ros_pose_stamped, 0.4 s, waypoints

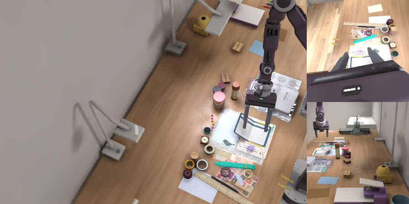R 310 154 136, -16 60 -79, 97 25 0, 70. Camera 232 865 1569, 30 -39 -87, -88 -46 -10
pose: {position: {x: 0.3097, y: 0.1539, z: 0.1358}, orientation: {x: -0.577, y: -0.749, z: -0.200, w: 0.258}}
gripper: {position: 0.0704}

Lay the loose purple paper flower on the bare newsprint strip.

finished: true
